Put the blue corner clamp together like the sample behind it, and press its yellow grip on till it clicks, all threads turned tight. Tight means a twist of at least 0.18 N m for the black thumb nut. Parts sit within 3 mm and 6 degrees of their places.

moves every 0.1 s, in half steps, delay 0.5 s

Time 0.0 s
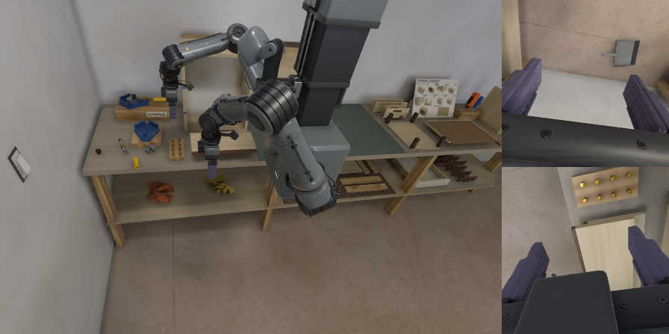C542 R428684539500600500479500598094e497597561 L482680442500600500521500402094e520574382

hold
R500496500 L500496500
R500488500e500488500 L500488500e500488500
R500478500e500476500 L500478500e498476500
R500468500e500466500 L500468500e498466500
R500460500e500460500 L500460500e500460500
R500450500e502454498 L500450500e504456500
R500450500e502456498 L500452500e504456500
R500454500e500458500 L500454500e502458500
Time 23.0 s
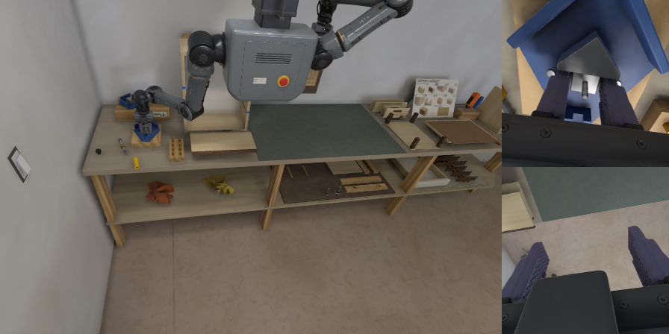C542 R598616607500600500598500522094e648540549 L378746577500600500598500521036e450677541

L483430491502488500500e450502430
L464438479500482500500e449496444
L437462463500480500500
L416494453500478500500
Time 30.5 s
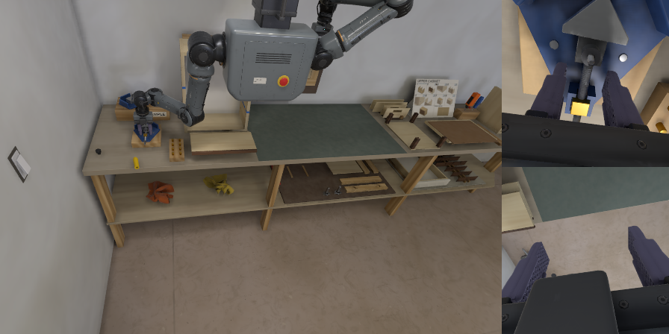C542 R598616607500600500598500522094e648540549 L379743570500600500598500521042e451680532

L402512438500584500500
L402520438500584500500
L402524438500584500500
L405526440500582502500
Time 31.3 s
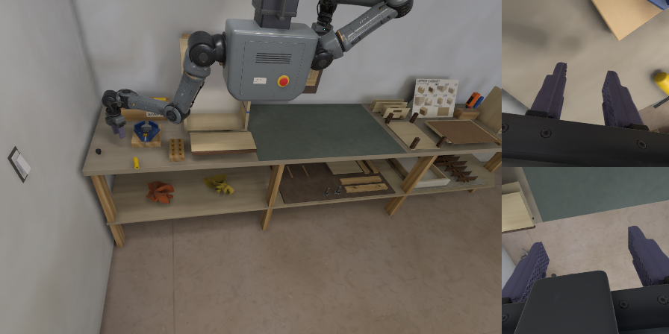C542 R598616607500600500598500522094e648540549 L348738550501600500576500435042e435676529

L477508486500520500500
hold
L500500500
hold
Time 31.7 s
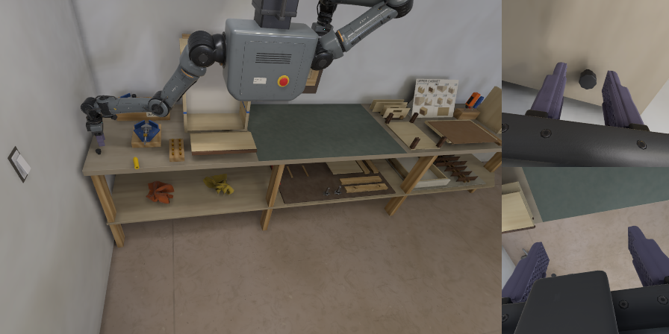C542 R598616607500600500598500522094e648540549 L331742540501600500535500406042e418667528

hold
hold
L500518498
L502536496
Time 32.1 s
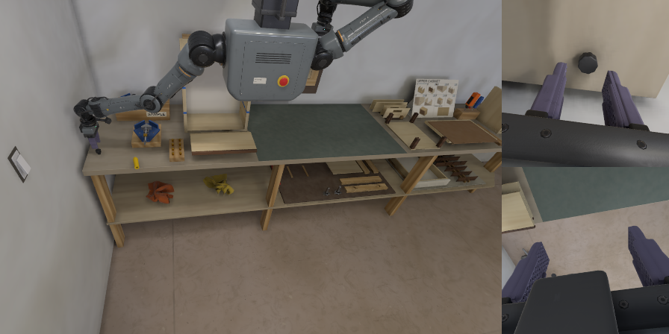C542 R598616607500600500598500522094e648540549 L325744536501600500517500401042e410661526

L502540496
L498538498
L498530500
L498520500
L502512500
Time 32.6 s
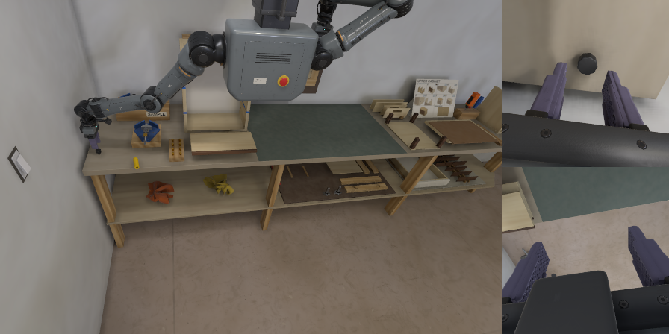C542 R598616607500600500598500522094e648540549 L325746535500600500517500401042e410661526

L500502500
hold
hold
L500500500500500500481
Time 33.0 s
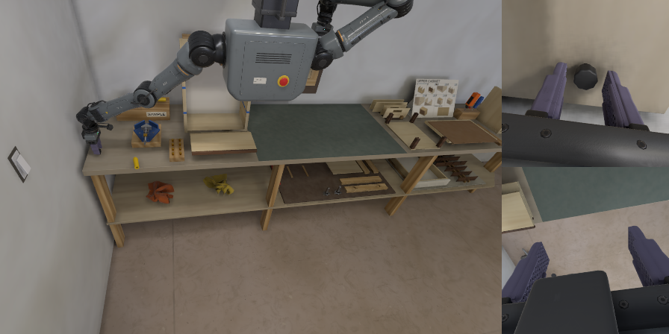C542 R598616607500600500598500522094e648540549 L325754535501600500517500401042e404655526

hold
hold
hold
hold
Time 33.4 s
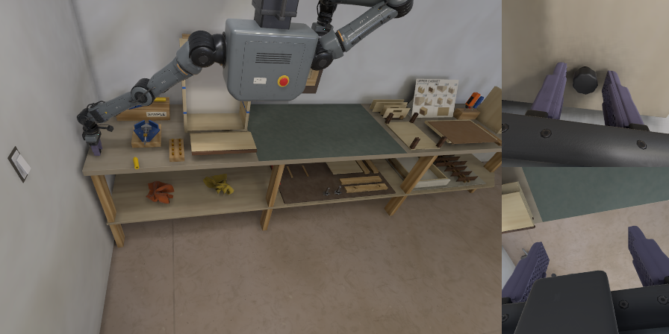C542 R598616607500600500598500522094e648540549 L325755535500600500517500401042e402653526

hold
L500498502
L511488509500498500500
L526476520500488500500
L549472536500454500500
L561468551500416500500
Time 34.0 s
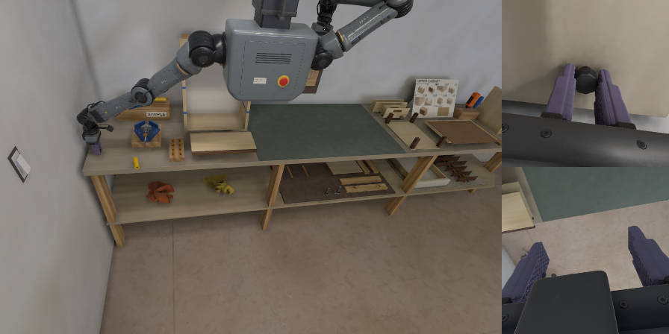C542 R598616607500600500598500522094e648540549 L325755535500600500517500401025e402653526

L569468558500398500500
L571468560500394500500
L573468560500392500500
L573466560500392500500
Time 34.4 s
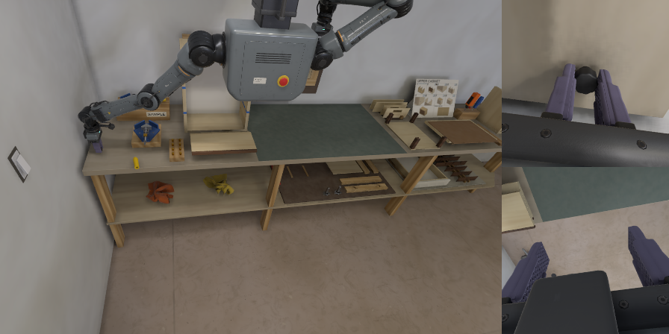C542 R598616607500600500598500522094e648540549 L326753536500600500519500402025e410661527

L571466560500392500500
L571468560500392498500e520508500
L571470560500394498500e514510479
L571474556500396498500e507512463
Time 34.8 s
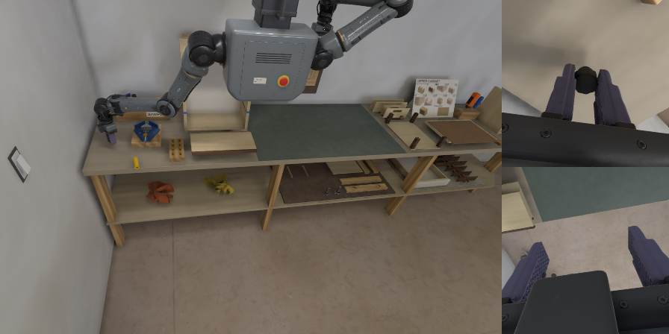C542 R598616607500600500598500522094e648539549 L342745549500600501580501439025e427671535

L567478553500404498500e503510460
L560482549500412500500e501506464
L547492538500428500500e504504480
L534502527500450498500e509504493
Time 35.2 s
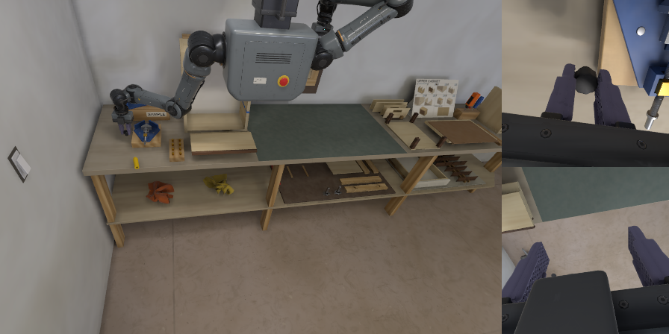C542 R598616607500600500598500522094e648540549 L358738562499600501599501517025e435674537

L517502515500472498500e510502499
Le504502502
L500500500
hold
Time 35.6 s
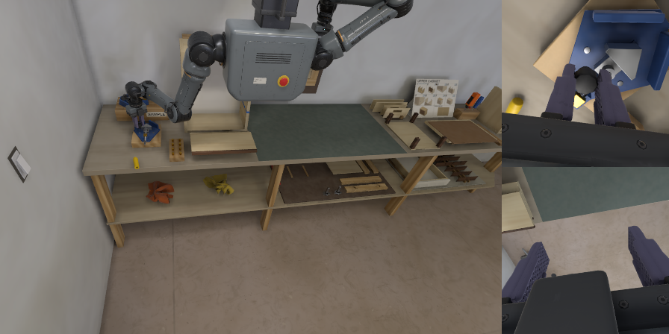C542 R598616607500600500598500522094e648540549 L372733574499600500562501578025e437676529

hold
L502502500
L502506498
L502508498
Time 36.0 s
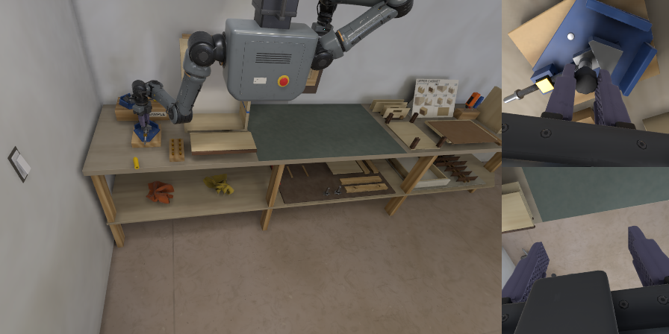C542 R598616607500600500598500522094e648539549 L377733578500600499541501591025e438677529

L502508500e516504503
L500508502e518506502
L500508500
L500508500
L500508500
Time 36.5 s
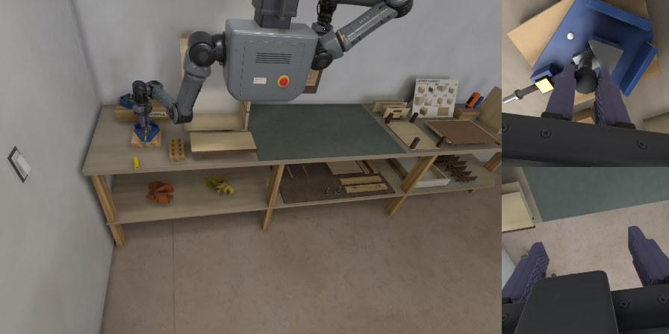C542 R598616607500600500598500522094e648540549 L378733577500600500541501591025e439677529

hold
L500502500
hold
hold
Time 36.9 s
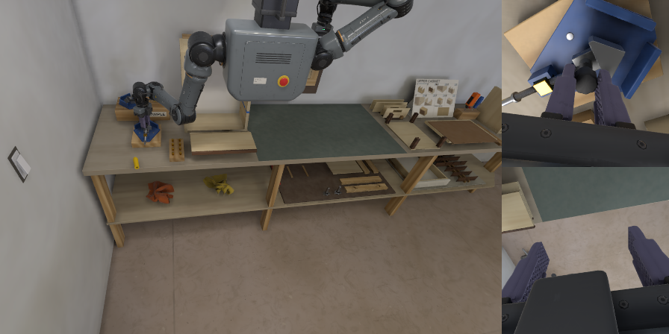C542 R598616607500600500598500522094e648540549 L378735577500600499541501591025e442678530

L500502500500548500500
L500502500500596500500
L502502500500612500500
L502502500500614500500
L502502500500614500500
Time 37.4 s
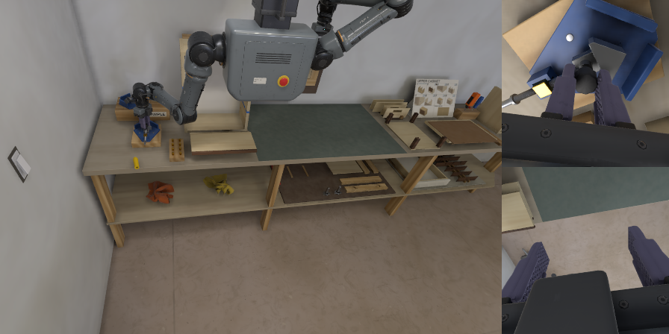C542 R598616607500600500598500522094e648540549 L378736577500600500541500591025e443678531

L502502500500612500500
L502502500500612500500
L502502500500612500500
L504502500500612500500
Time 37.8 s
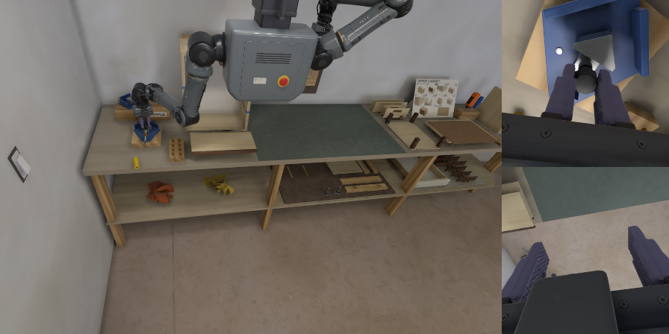C542 R598616607500600500598500522094e648540549 L377736578500600500590500544025e446679529

L504502500500612500500
L502502500498612500500
L502502498498614498500
L502502498500614498500
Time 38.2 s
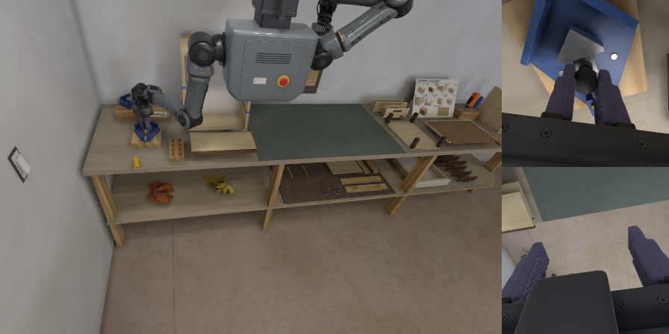C542 R598616607500600500598500522094e648540549 L377736578499600500595501470025e450680526

L502502500500612500500
L502502500500612500500
L500502500500612500500
L500502500500612500500
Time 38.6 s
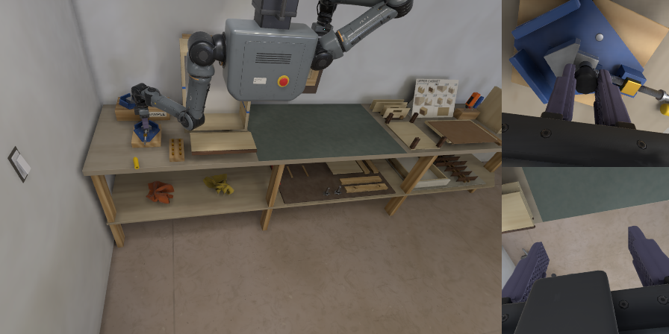C542 R598616607500600500598500522094e648540549 L378736578499600500539501408025e452681526

L500502500500612500500e485496515
L500502500500614500500
L500502500500614500500
L500502498498612500500
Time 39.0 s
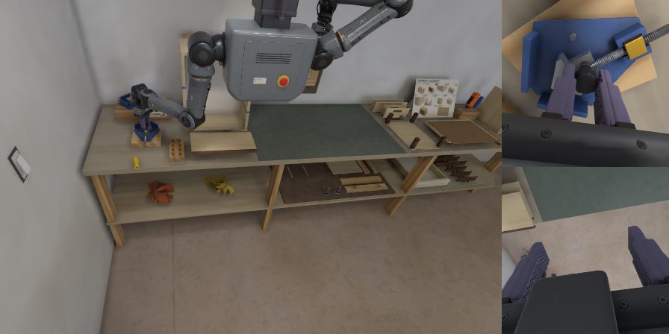C542 R598616607500600500598500522094e648540549 L378736577500600500445500417025e453681527

L500502500498612500500
L500502500500612500500
L500502500500612500500
L500502500500612500500e488496503
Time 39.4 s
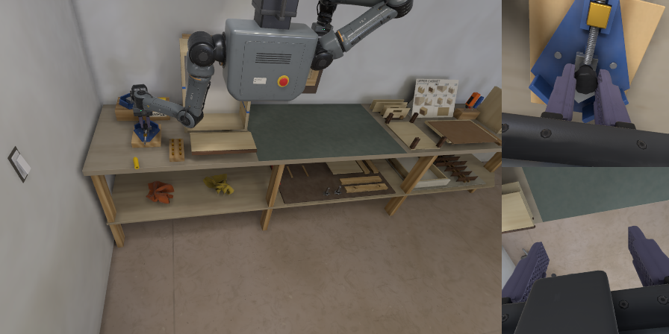C542 R598616607500600500598500522094e648540549 L378736577500600500401500489025e450680530

L500502500500614500500e498500496
L502502500500614500500e500500496
L500502500500612500500e502500498
L502502500500612500500e500500498
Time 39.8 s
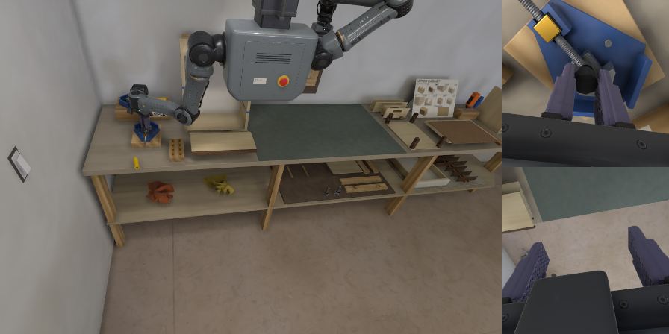C542 R598616607500600500598500522094e648540549 L378736577500600500427500568025e446678533

L502502502500614500500e498500498
L500502502500614500500e498500498
L502502502500604500500
L502502502500564500500e494498501
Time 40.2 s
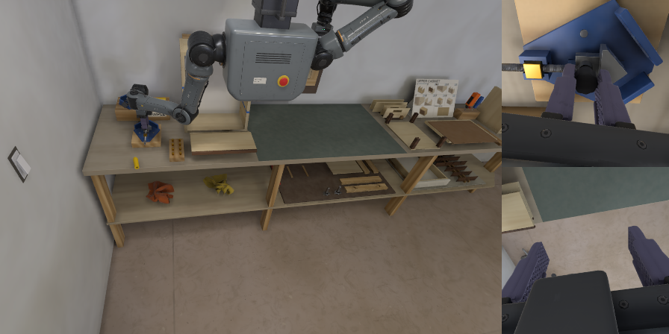C542 R598616607500600500598500522094e648540549 L377736577500600500506500600025e444678533

L500502502500522500500
hold
hold
L502502502502498498510
